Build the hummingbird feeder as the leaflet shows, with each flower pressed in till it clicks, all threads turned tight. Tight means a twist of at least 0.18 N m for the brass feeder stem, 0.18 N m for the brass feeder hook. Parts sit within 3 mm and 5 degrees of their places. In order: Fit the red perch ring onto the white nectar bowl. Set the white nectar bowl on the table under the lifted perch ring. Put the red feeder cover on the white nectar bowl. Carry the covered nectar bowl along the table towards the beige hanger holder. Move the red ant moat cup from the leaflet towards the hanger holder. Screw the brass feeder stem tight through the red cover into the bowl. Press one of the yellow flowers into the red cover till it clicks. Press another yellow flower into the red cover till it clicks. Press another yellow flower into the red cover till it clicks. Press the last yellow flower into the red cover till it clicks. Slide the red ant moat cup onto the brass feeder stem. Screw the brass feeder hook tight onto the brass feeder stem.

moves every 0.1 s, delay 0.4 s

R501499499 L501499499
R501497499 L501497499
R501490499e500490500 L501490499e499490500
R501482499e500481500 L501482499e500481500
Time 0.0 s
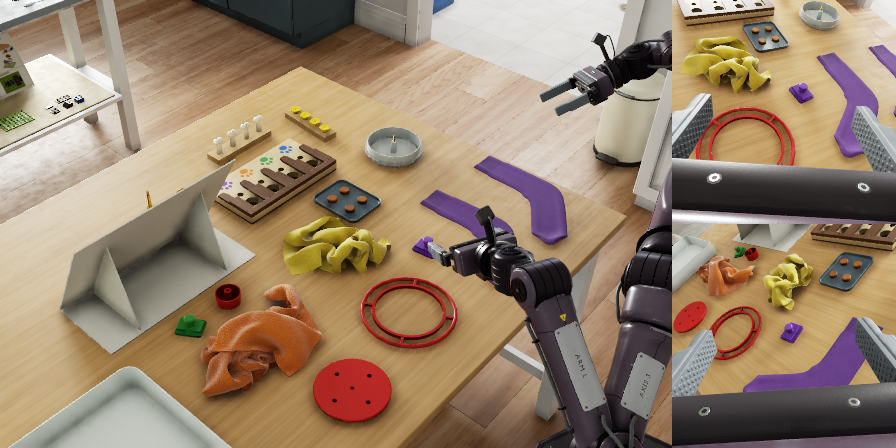C540 R621741649411541481493529595110e736762645 L562751544472543586594493534110e609767434

R501476499e500476501 L501476499e499476500
R501474499e499476502 L501474499e497476500
R501475500e500476502 L501475499e497476500
R501480500e501479500 L501480499e500479499
R501487499e501485497 L501488499e504485500
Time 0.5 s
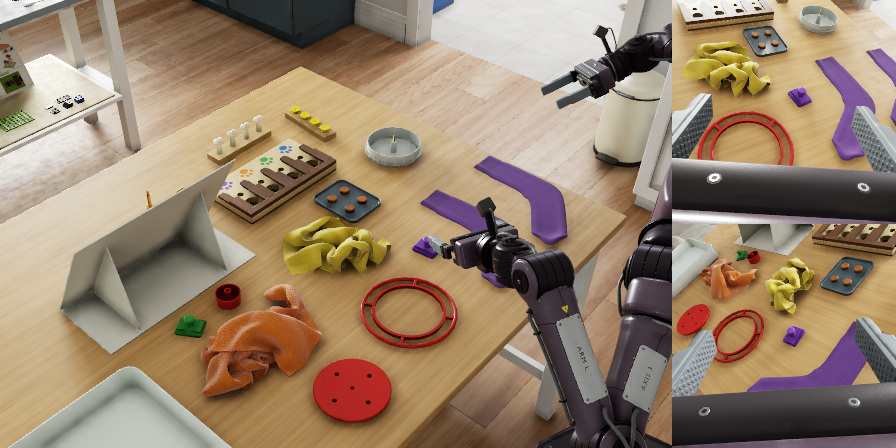C540 R621735649411541481493529595110e736757646 L562745544472543586594493534110e609763434

hold
hold
hold
hold
hold
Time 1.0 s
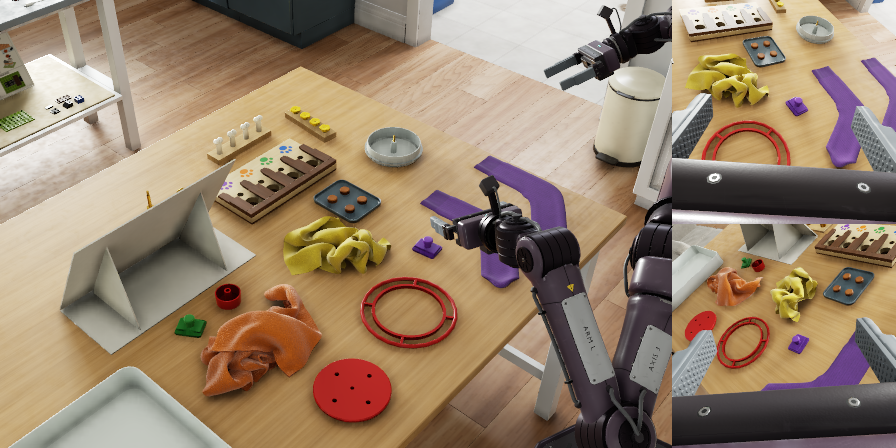C540 R621725649411541481493529595110e736746646 L562735544472543586594493534110e609751434

R501499499 B501500503
B504499513
B509497529
L499500500 B514495545
B518494557
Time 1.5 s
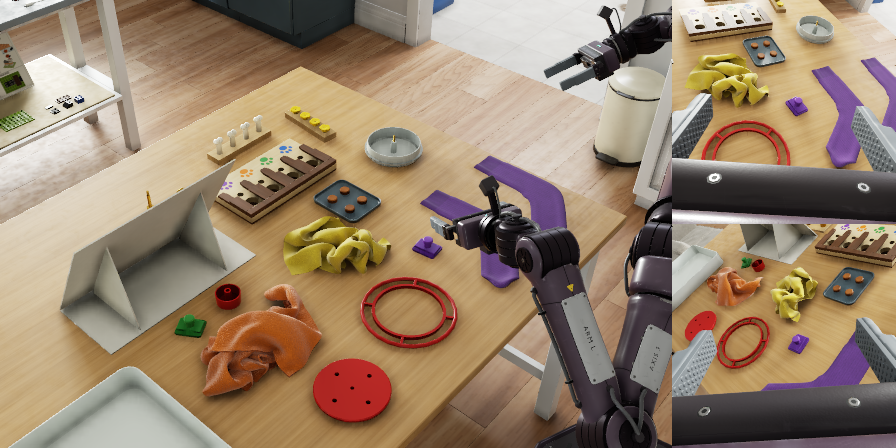C540 R621725649411541481493529595110e736746645 L562735544472543586594493534110e609751434

B520494563
B520494566
B519495564
B517495557
B514496544
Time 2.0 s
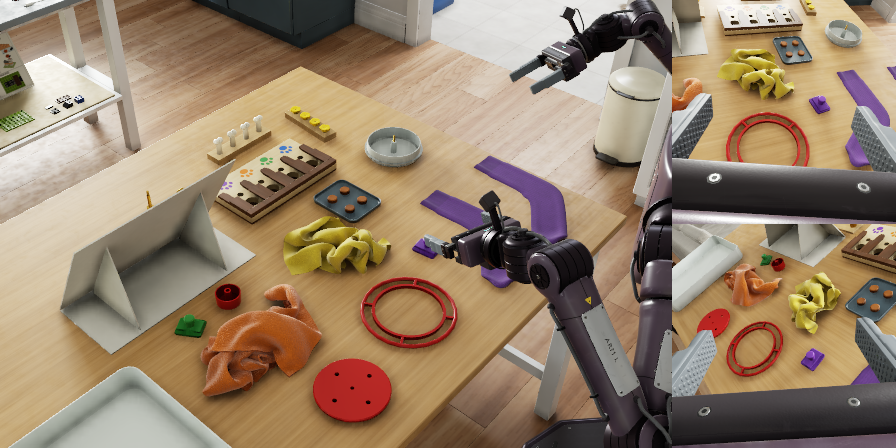C540 R599725643415541468479529593110e717745656 L557735531459543581588493548110e618751430

B509497529
B504499513
hold
hold
hold
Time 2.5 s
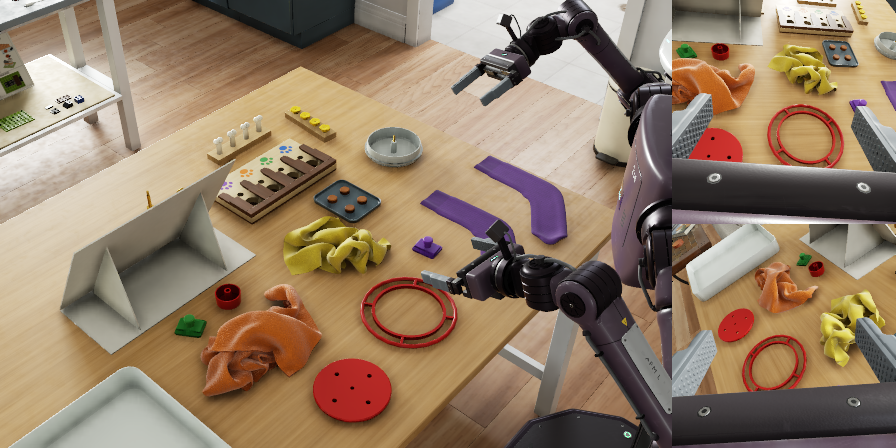C540 R571725630423541451460529587110e681746668 L553735511443543571576493565110e636751426

hold
hold
hold
hold
hold
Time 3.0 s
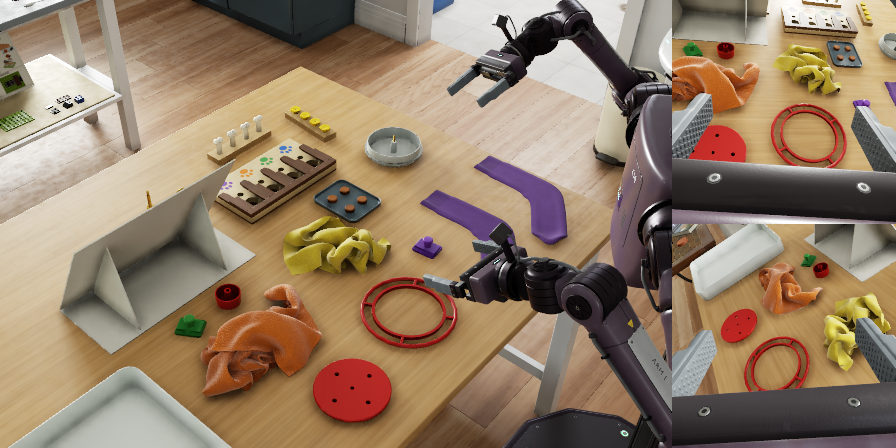C540 R570725629424541450459529586110e678746668 L553735510443543570575493566110e637751425

hold
L500500500
L498501501501500500500
L497501503502500499500e495503502
L496501505502499499500e492503502
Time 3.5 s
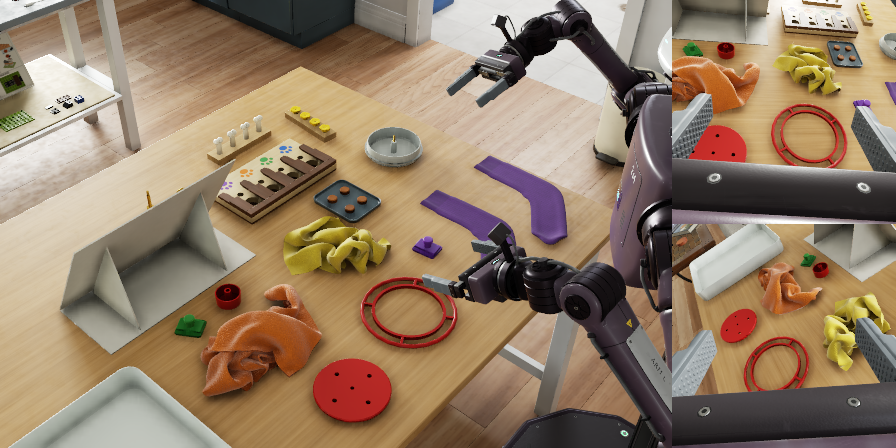C540 R570725629424541450459529586110e678746668 L553735510443543570575493566110e637751425

L494502506503499499500e492501503
L493503508503499498500e491503503
L492504509504499497500e488504505
L491505511504499497500e487505505
L489507514504499497500e486505506
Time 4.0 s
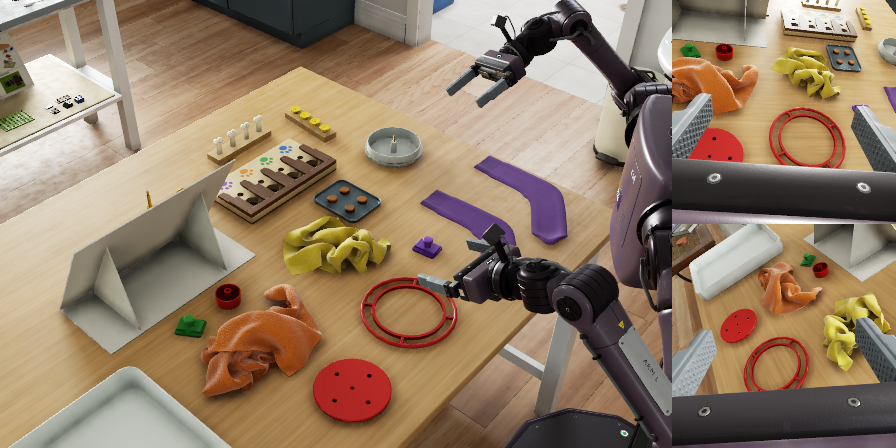C540 R569725629424541450459529586110e678746669 L551736512443542571574490566110e635752426

L489508516503499497500e484504506
L489510517503499496500e483504507
L489512519503499496500e482504508
L489514521501499496500e481503508
L490515522500499496500e479501509
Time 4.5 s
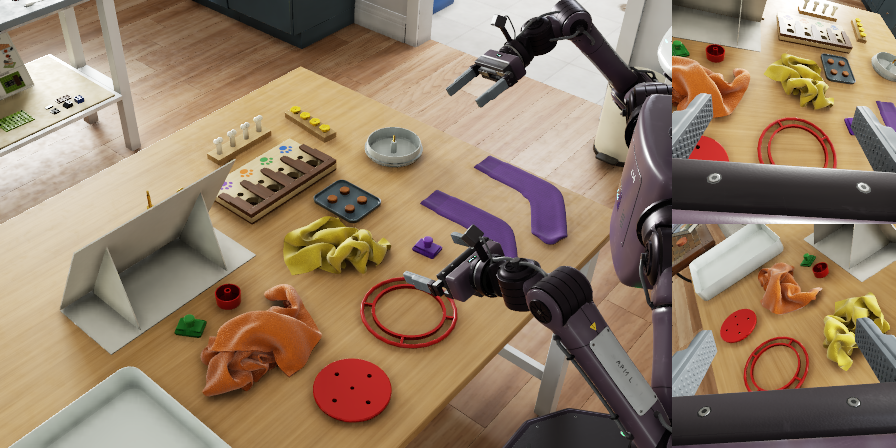C540 R569725629424541450459529586110e678746669 L544739519444540573572481566110e629754428

L491517523500499496500e479500509
L492520523499499495500e479499509
L493521523498499495500e478498509
L494523523496498496500e478496510
L495524521495498497500e479495510
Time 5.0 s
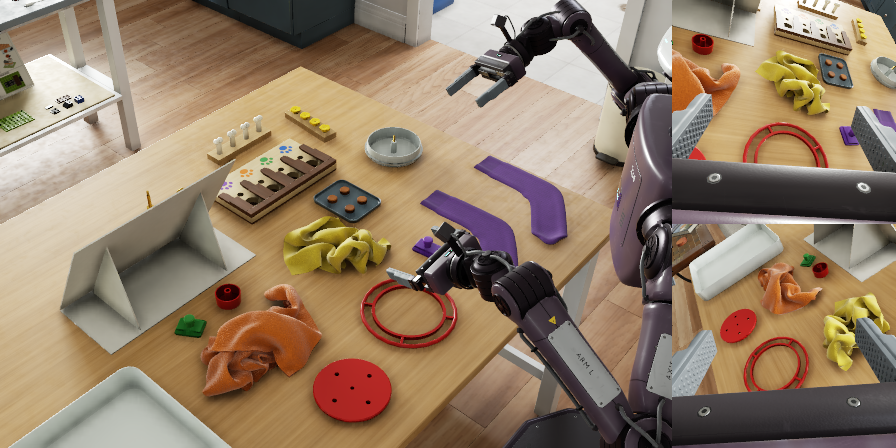C540 R569725629424541450459529586110e678746668 L538747530446542573569474567110e619756432

L496525519494499497500e480494509
L497527516493498498500e480493509
L496526513493498498500e481492508
L497526510492498499500e482491508
R501499499 L497525507492498500500e484491508
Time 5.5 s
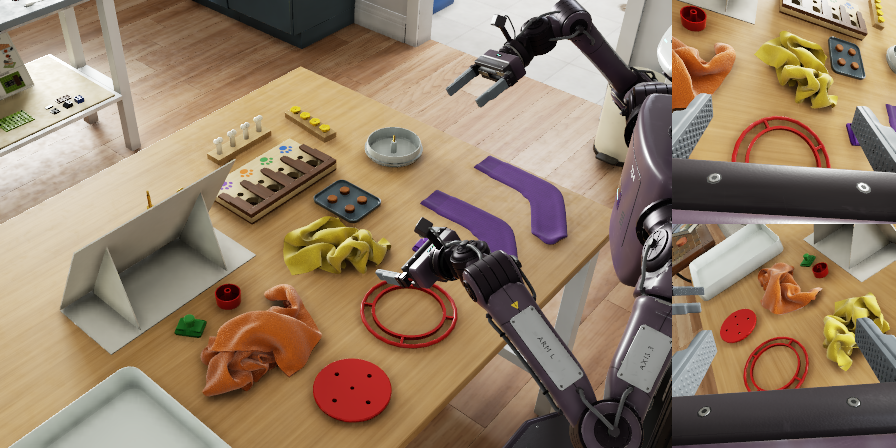C540 R569725629424541450459529586110e678746668 L533760543448551568565473571110e607754437

L497524503492497500500e486491507
L497523501492497500500e486490507
L496520499492498501500e487490507
L496518496492498501500e489491506
L496516495493498501500e491492505
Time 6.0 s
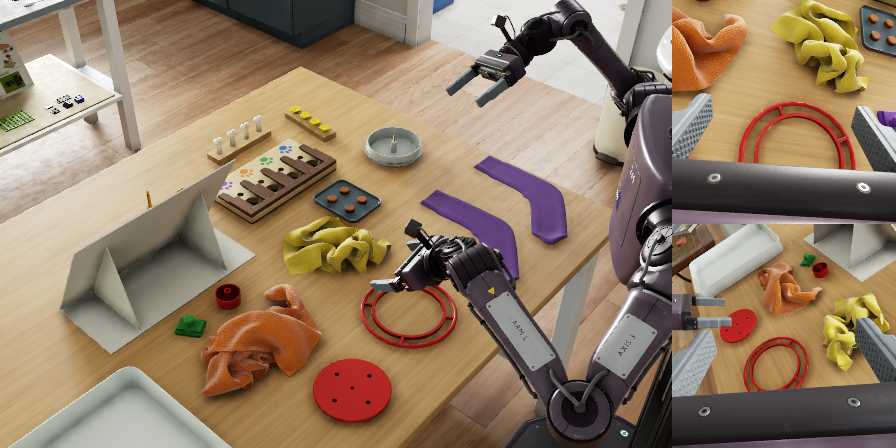C540 R569725629424541450459529586110e678746669 L531775550447562557562482577110e597750441

L497513495494498501500e492493504
L498510495495498501500e493494504
L498508495496499501500e495496503
L499506496497499501500e497497502
L499502497
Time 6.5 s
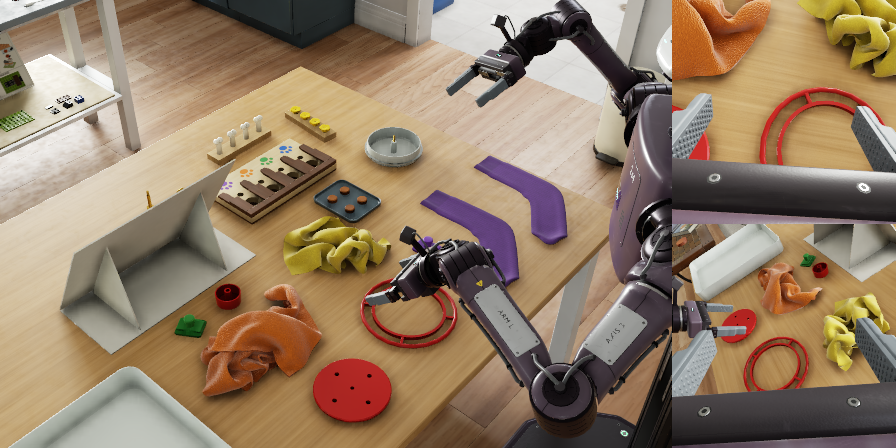C540 R569725629424541450459529586110e678746668 L528786549443569545558495581110e591744444

hold
L501500499
hold
hold
hold
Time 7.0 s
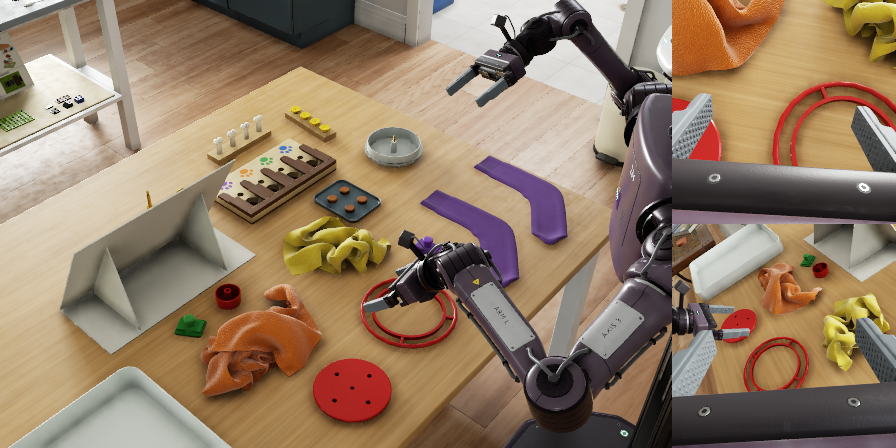C540 R569725629424541450459529586110e678746668 L527789547442571540557500582110e589742445

hold
L501499498
L502498498
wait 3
L500499499500500500460
L501499499500500500460
L501499499500500500460
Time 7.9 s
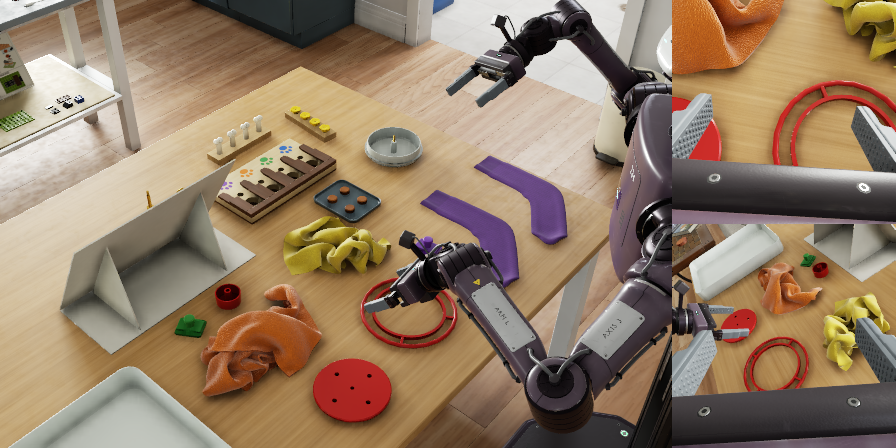C540 R569725629424541450459529586110e678746668 L527789547442571540557500582110e589742445

L501500499
L501500499500500500460
L501500499500500500460
L501499499500500500460
L501499499500500500460
L501499499500500500472
hold
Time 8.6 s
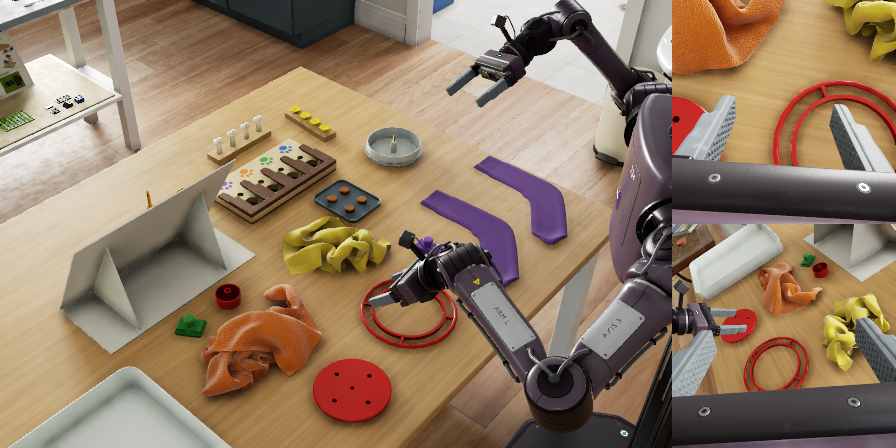C540 R569725629424541450459529586110e678746668 L527789547442571540557500582067e589742445

hold
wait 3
L500511499
L500522499
L500527499501501501500
L500526499
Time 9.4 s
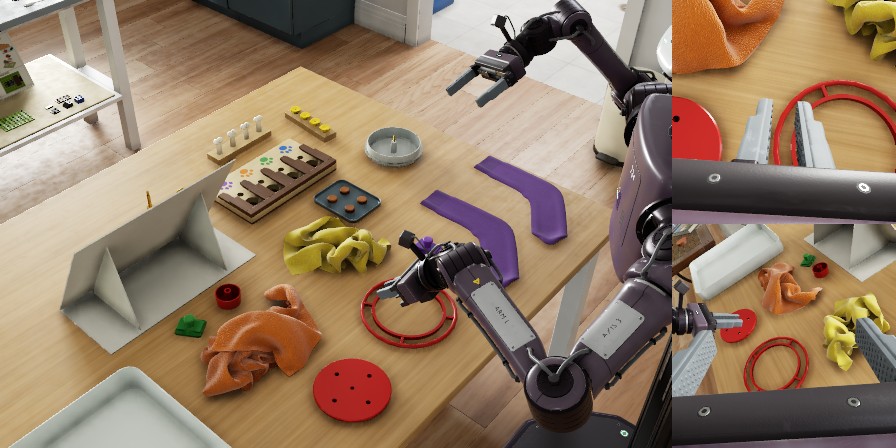C540 R569725629424541450459529586110e678746668 L527789547442571540557500582017e589742445

L500526498
L501526499
L501527500
L500528500
L500528499
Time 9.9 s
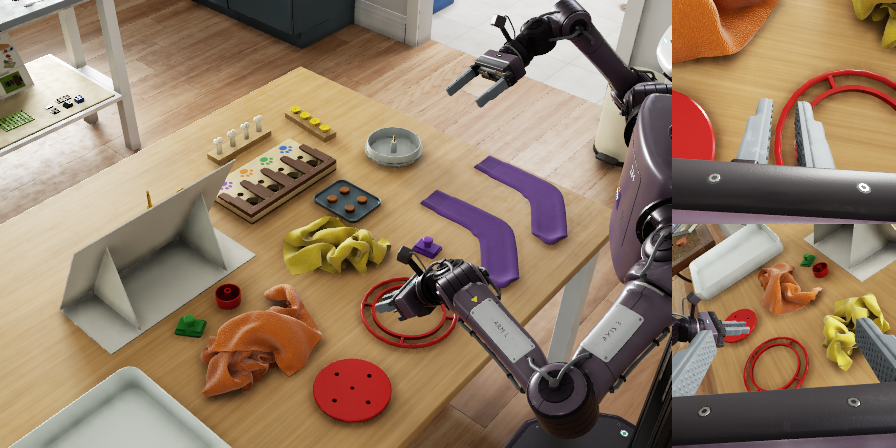C540 R569725629424541450459529586110e678746668 L527800547442571541557500582017e591745444

L501527499
L501521499
L501515499
L501507499
hold
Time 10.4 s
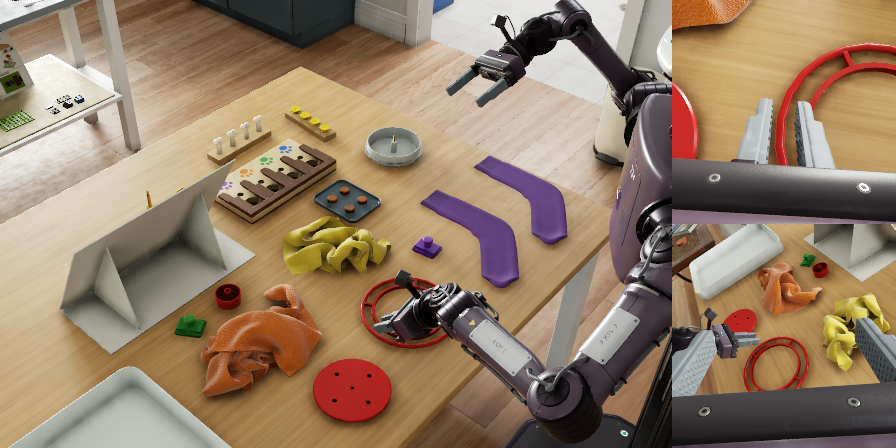C540 R569725629424541450459529586110e678746668 L526816547442571541557500582017e593750446

hold
L501499499500500500483
hold
hold
hold
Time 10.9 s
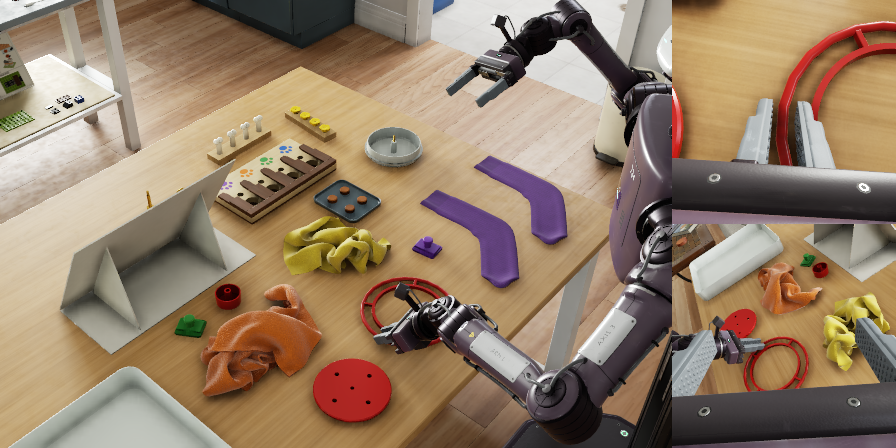C540 R569725629424541450459529586110e678746668 L526823547442570541557500582017e593753448

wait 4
R501499499
R498499502500501500500
R492500506499502501500
R485501512497504502500e495501501
R479502518496506502500e492502501
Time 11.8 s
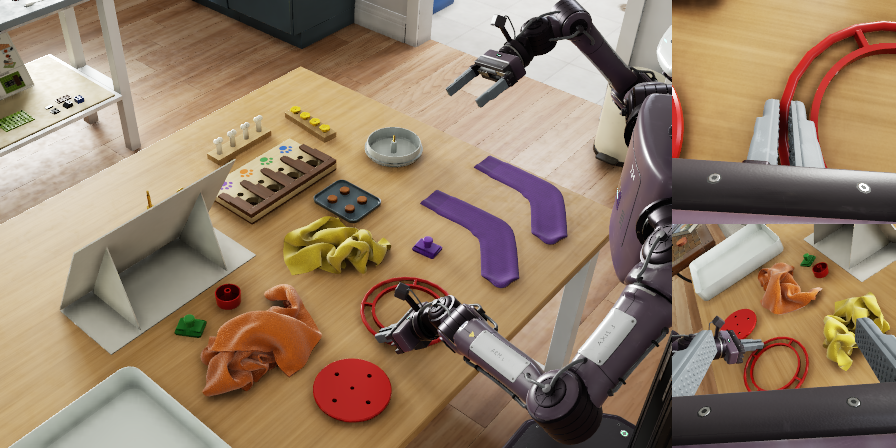C540 R569725629424541450459529586110e678746668 L526823547442570541557500582007e593753448

R473505524496508501500e490501502
R469510529497511501500e490500502
R465515535497513501500e489501501
R464522541497514500500e488501501
R464530546498516498500e487501501
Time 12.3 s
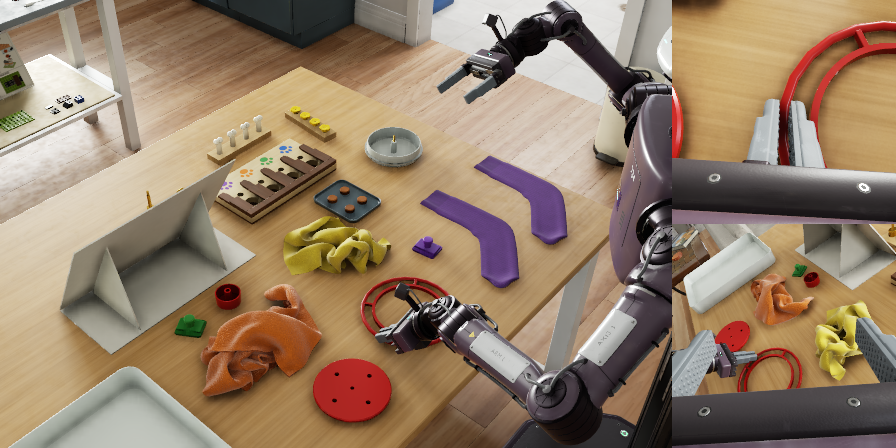C540 R563726635420538453463532587110e676746669 L526823547442570541557500582007e593753448

R465539550499518496500e486502501
R469545553501520494500e485500502
R475551556503521493500e486499502
R482555557504521492500e486499501
R490557557506520490500e486498501
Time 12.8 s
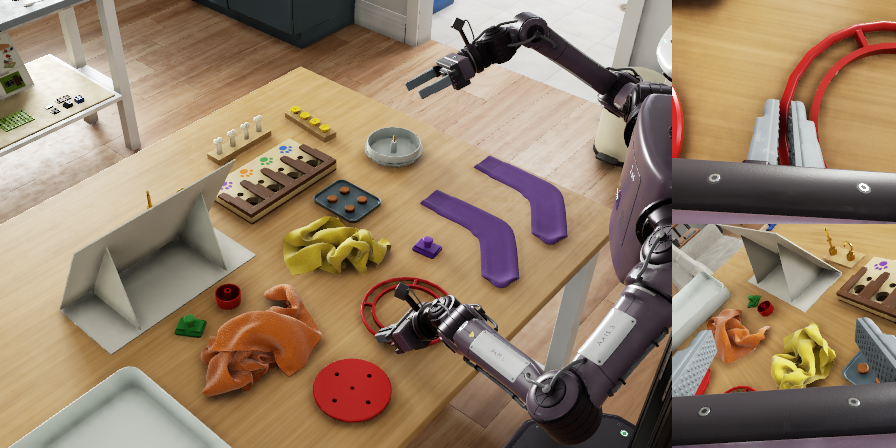C540 R543737656412536471485537592110e670746669 L526823547442570541557500582007e593753448

R498555557507519489500e486498501
R506551555508519489500e487499500
R512545551509518489500e489499500
R515538545509515490500e489499500
R517531540509513491500e490499500
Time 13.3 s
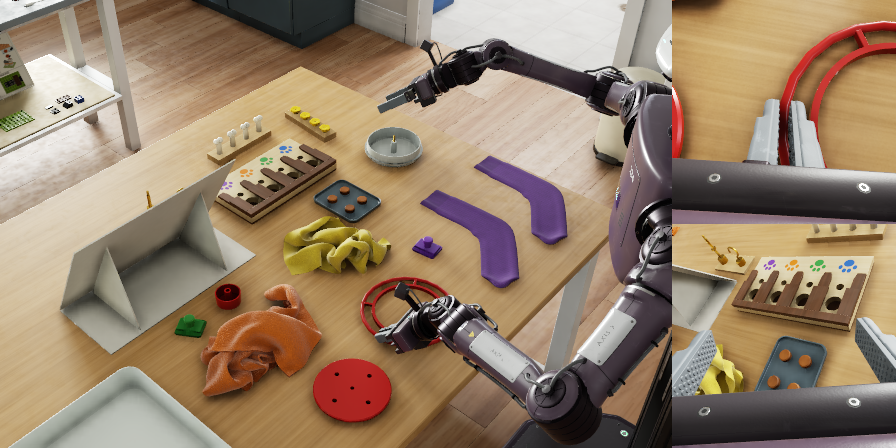C540 R529766686414550506525531592110e662746670 L526823547442570541557500582007e593753448

R517524533508511492500e493500499
R515517526506509494500e493500499
R511511517504506496500
R507504508502503498500
hold
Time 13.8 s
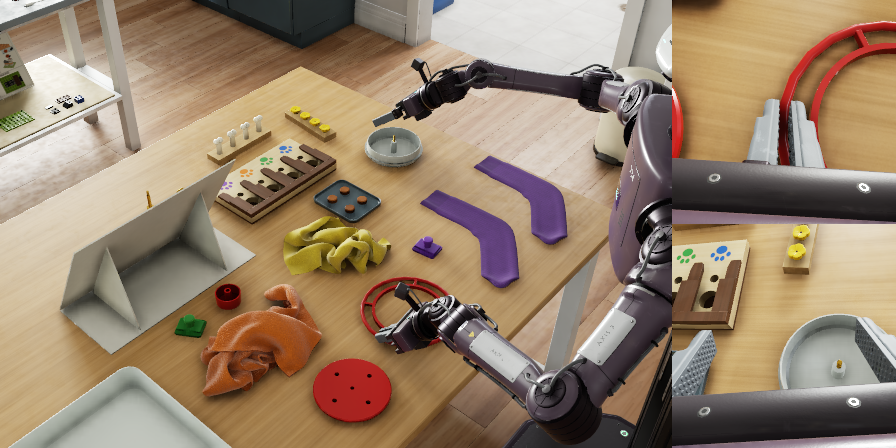C540 R534790714431562539555510583110e657744671 L526823547442570541557500582007e594753448

R502499499
R501499499501500500500
hold
R501498499500500500460
R501498498500500500460
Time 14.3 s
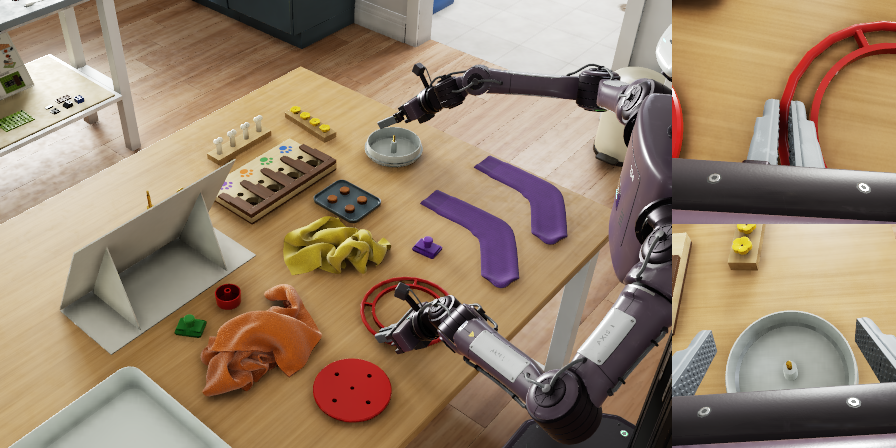C540 R539796723440563549563501577110e656744671 L526823547442570541557500582007e594753448

R501498498500500500460
hold
R501499499500500500460
R501499499500500500462
hold
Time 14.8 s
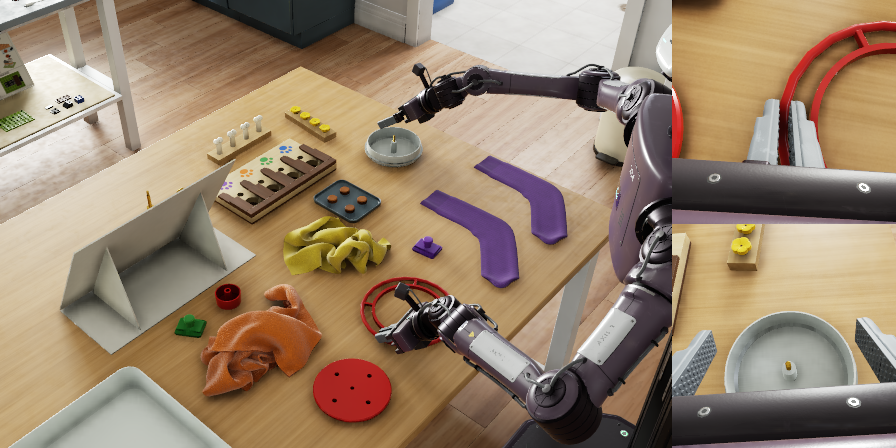C540 R539796723440563549563500577110e656744671 L526823547442570541557500582007e594753448

hold
hold
hold
hold
hold
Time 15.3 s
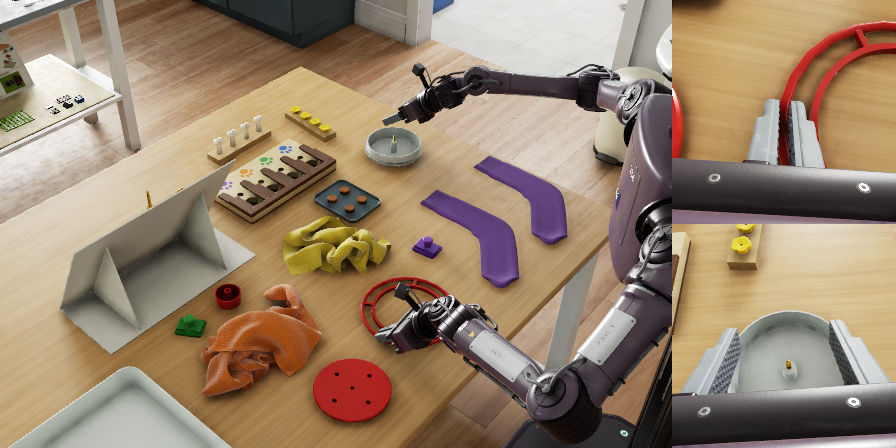C540 R539796723440563549563500577063e656744671 L526823547442570541557500582007e594753448

hold
hold
R502498498
R503497498
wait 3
R500511498
R500523498
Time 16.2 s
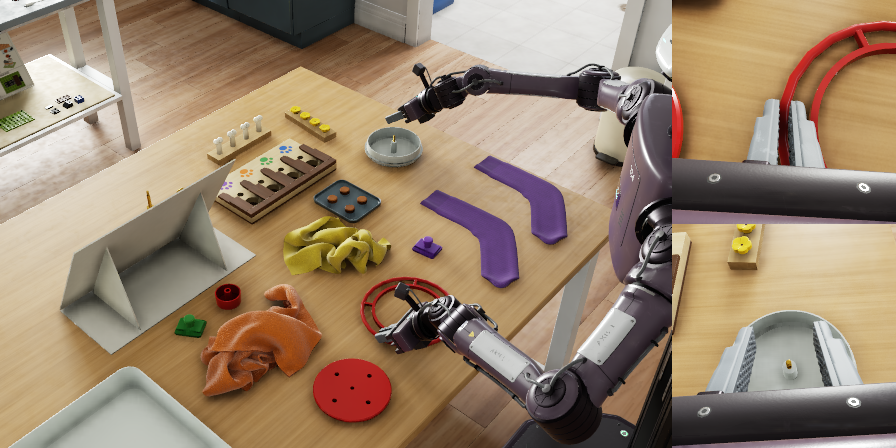C540 R539796722440563549563500577045e656744671 L526823547442570541557500582007e594753448

R500529499
R500528500
R501529498
R502529498
R501523499
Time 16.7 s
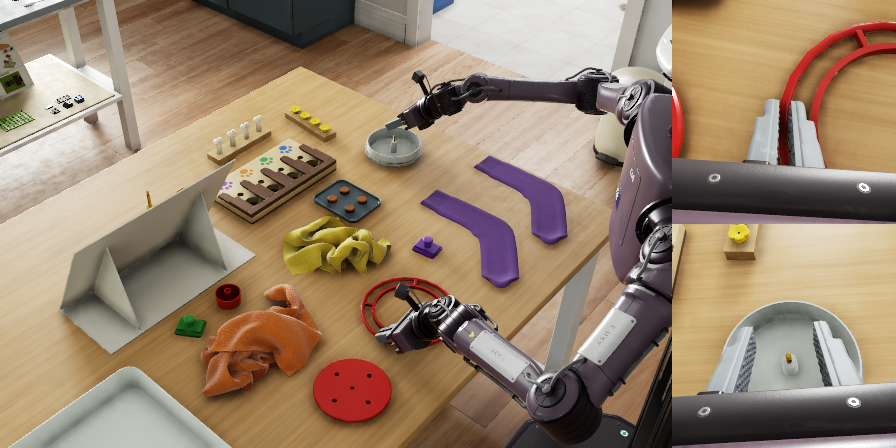C540 R539802722440563549563500577045e656746670 L526823547442570541557500582007e594753448

R501515499
R501506498
hold
hold
R501499499500501501460
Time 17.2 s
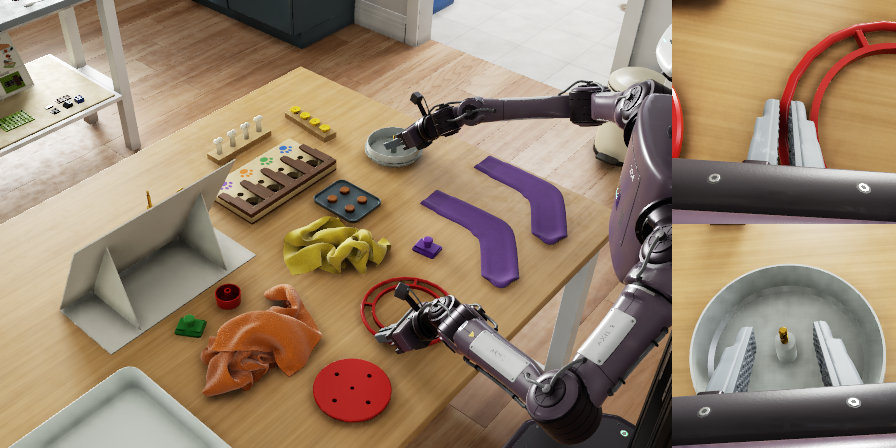C540 R539818723440563549563500577045e652752666 L526823547442570541557500582007e594753448

R501499499500500501460
R501499499500500500460
R501498499501500500461
hold
R501498499500500500500
hold
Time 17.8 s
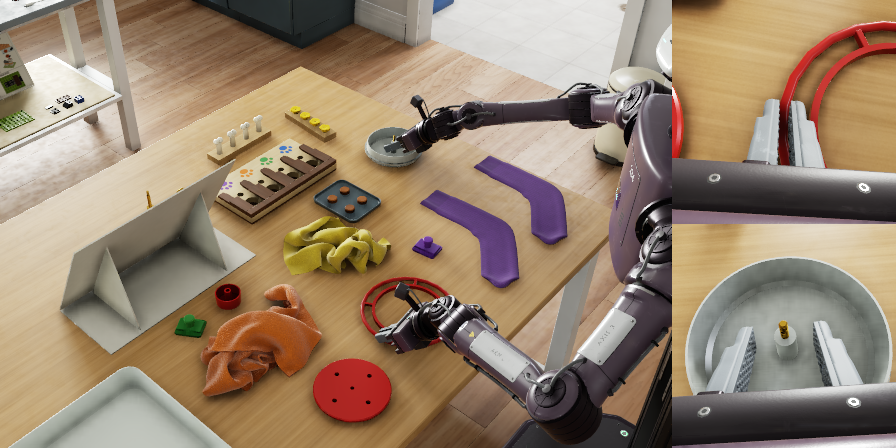C540 R539819722440563549564501577039e652753666 L526823547442570541557500582007e594753448

hold
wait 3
R501491499 L501492499
R501481499 L500483497
R502464499 L499473488500497500500
R502452497 L499467478500494500500
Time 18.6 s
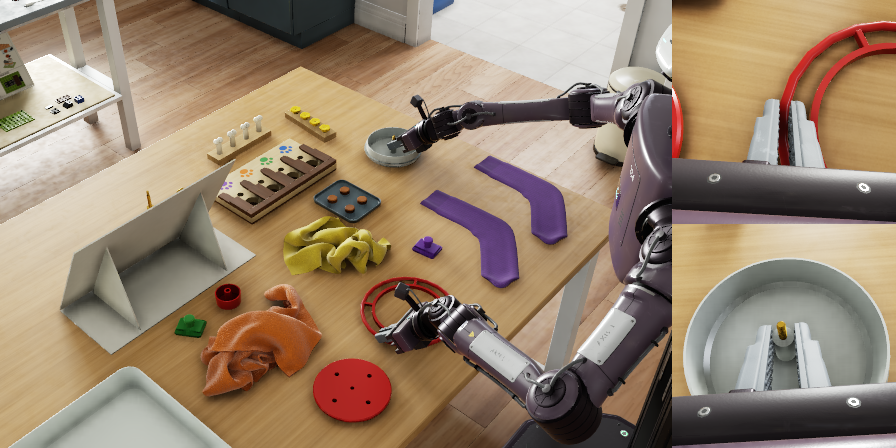C540 R539819722440563550564500577016e652753666 L526823547442570541557500582007e594753448

R501453490500498500500 L498468467500490500500
R500462480500497500500 L496472458501487500500
R500476468500495500500 L495475455501487500500
R500487456500492500500 L495475455500487500500
R501493450500491500500 L496475456500486500500
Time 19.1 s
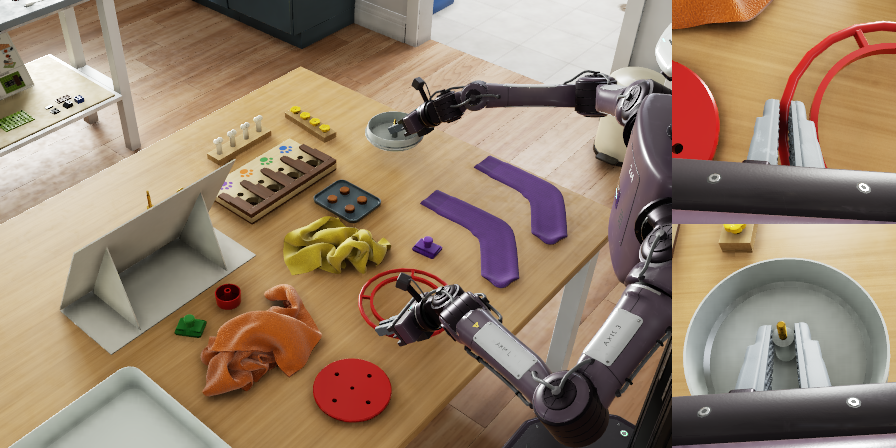C540 R539803722440563549564500577016e655747669 L526811541439570537552500585007e595748443

R501495447500491500500 L496475455500486500500
R500497446500491500500 L496475455500486500500
R500497445500490500500 L496475455500486499500
R500497445500490501500 L496475455500486499500
R500497446500491500500 L497475455500487500500
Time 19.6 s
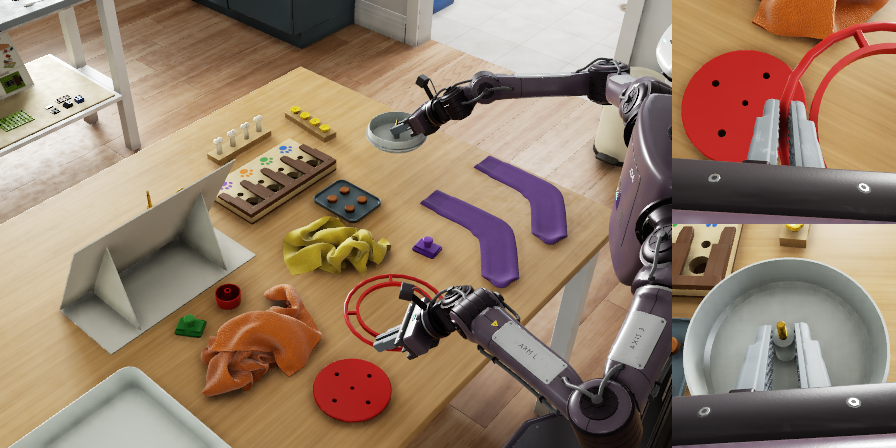C540 R539794700434563541553500585016e662740672 L524797517432570521529500596007e602738431

R500497446500491500500 L497475455500487500500
R500496446500490500500e497513496 L497476458500487500500
R501497446500490500500 L499486474500492500500
R501497446500491500500 L500495492
R500497446500491501500
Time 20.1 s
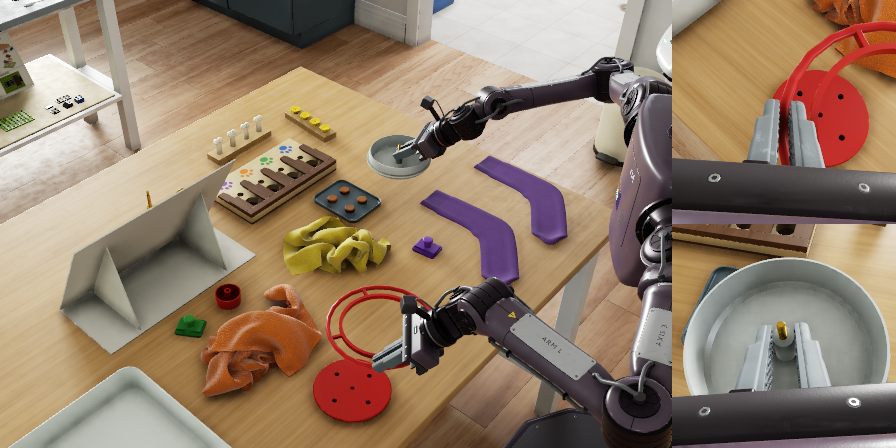C540 R539793671428563529537500593016e664739673 L522783492429570503503499600007e610728424

R500497447500490501500
R501497447499490500500
R502497446499491500500
R502497446500491500500
R501497446500490500500
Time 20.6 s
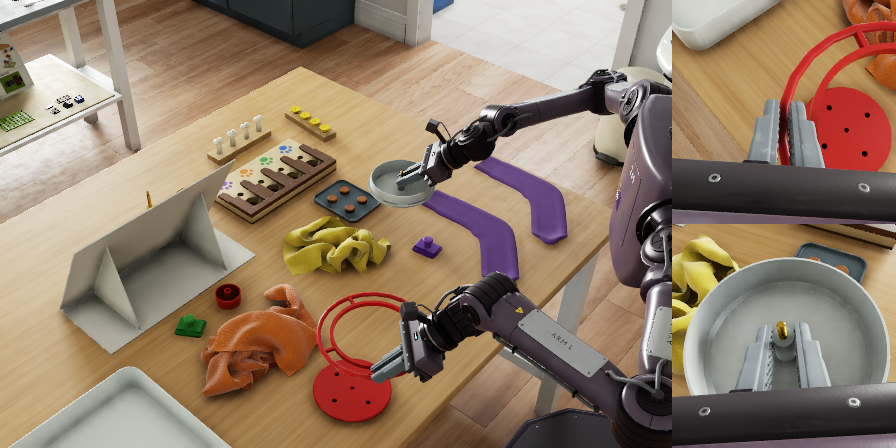C540 R539792641424563516520500598016e661746670 L521778483429570496493499600007e613724422

R501497447500490500500
R502497446500490500500
R502497446500490500500
R502497447500491501500
R502500452499492501500
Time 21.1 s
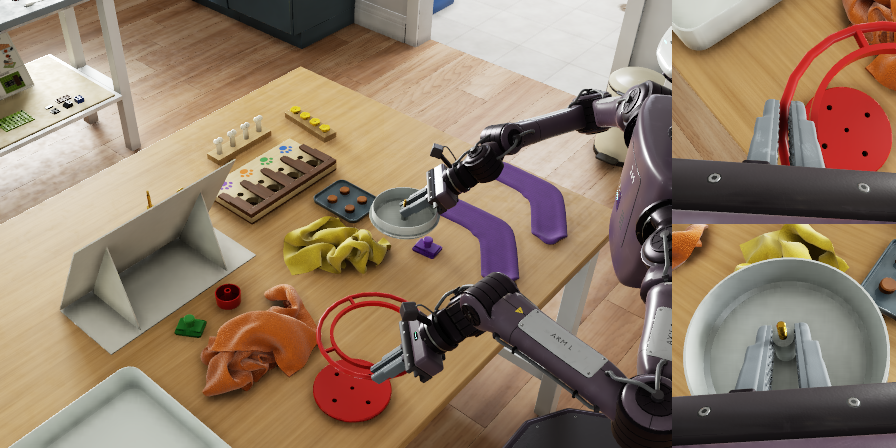C540 R540790611422563501502500600016e654755664 L521778483429570496494499600007e613724422

R502504457499492500500e484513482
R501510466500493500500e487510485
R502515473500495500500e490505491
R502521483e494500497
R501526491499498501500e497499499
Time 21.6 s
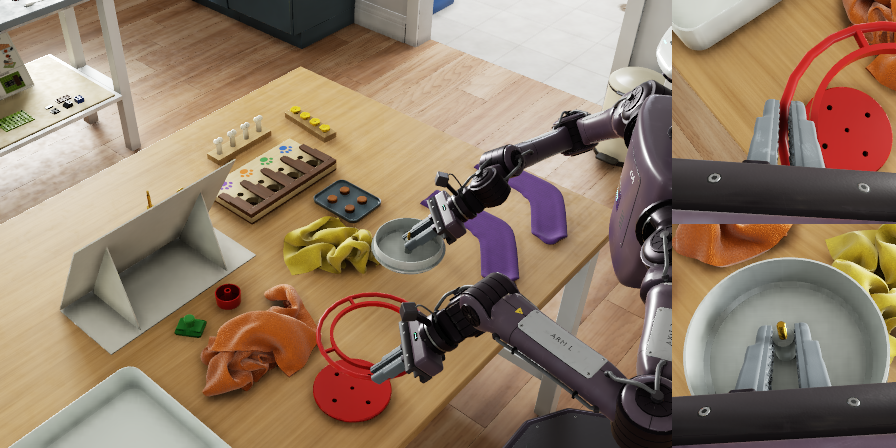C540 R540790582423563488485500599016e643764655 L521778483429570496494499600007e613724422

R501531497e500499500
R502532500
R502533501500500500500
R502532501
R501521500
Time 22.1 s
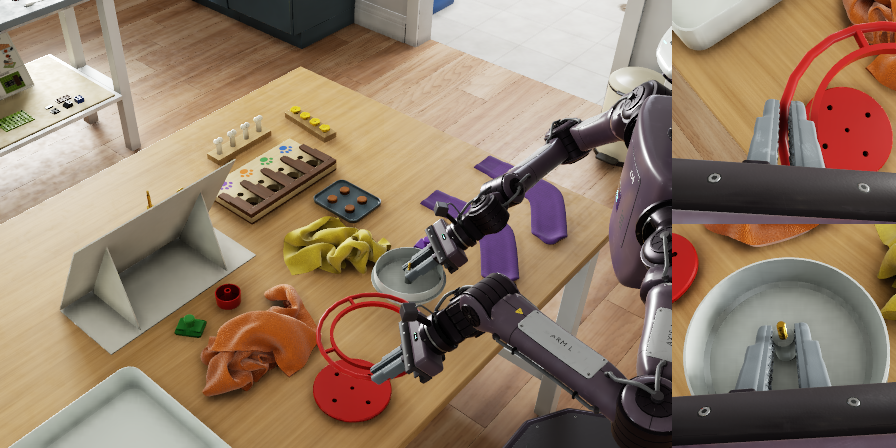C540 R540802571424563482478500597016e639767651 L521778483429570496494499600007e613724422

R501510501
R502505501
R502505501
hold
R501500500
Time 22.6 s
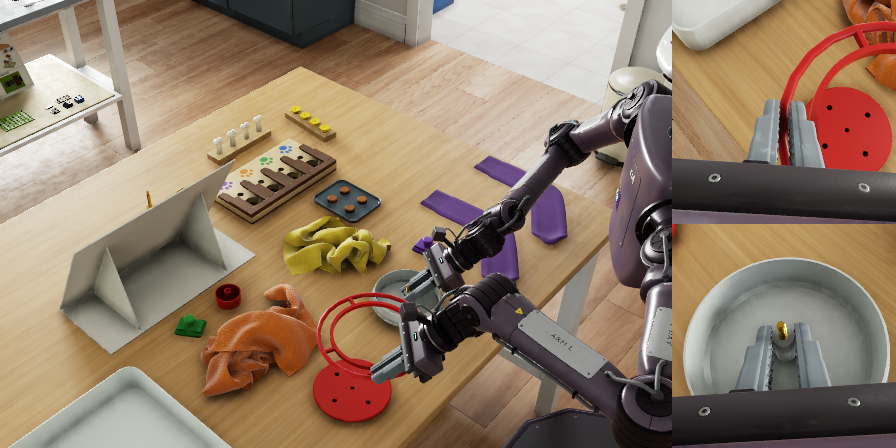C540 R540817571424563482478500597016e639768650 L521778483429570496494499600007e613724422

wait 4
L501499502
hold
hold
hold
R501500501500500500524
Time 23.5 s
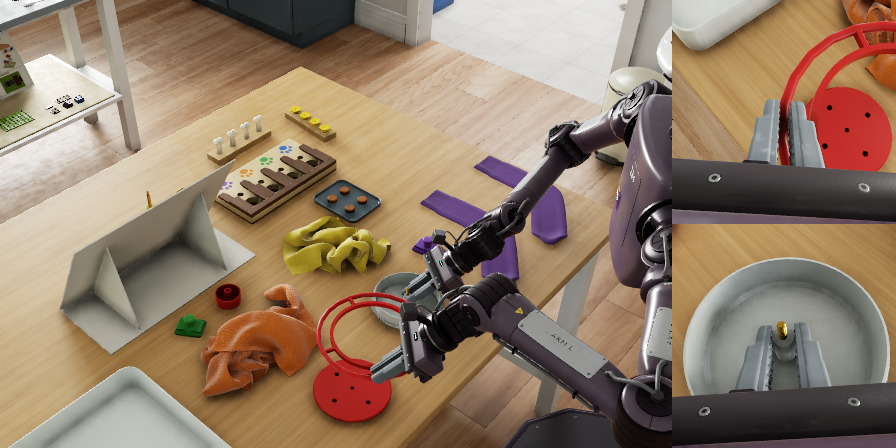C540 R540819571424563482478500597016e639768649 L521778483429570496494499600007e613724422

hold
hold
hold
hold
hold
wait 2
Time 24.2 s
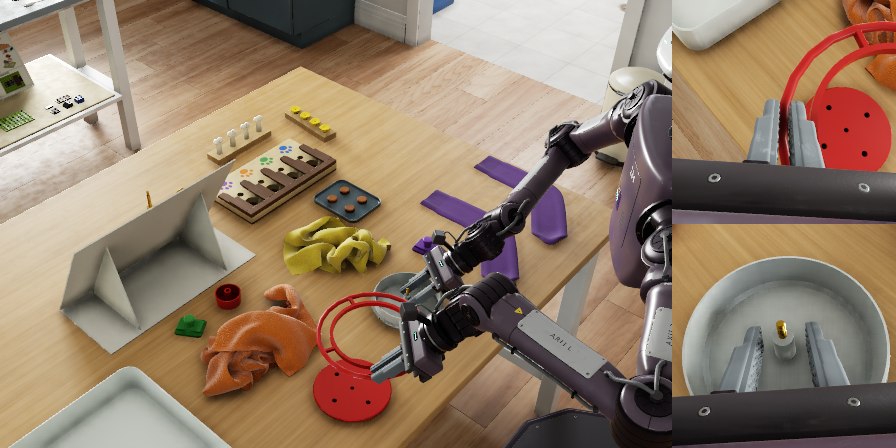C540 R540819571424563483478500597039e639768649 L521778483429570496494499600007e612724422

hold
hold
R501500502
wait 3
R501491501
R501482501
R501479501
R501478501 L502500505
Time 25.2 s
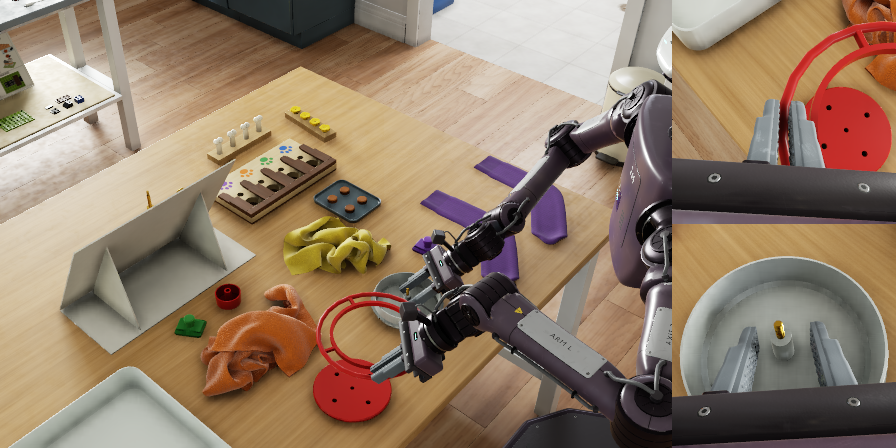C540 R540819571424563482478500597040e639768650 L521778483429570496494499600007e612724422

R502469501 L503506523500506500500
R503462505500501500500 L503512542500513500500
R508469517500504499500 L503515550500515500500e482514512
R513480529500507498500 L503515551500516501500
R517489538500510498500e522494513 L504514551500516501500
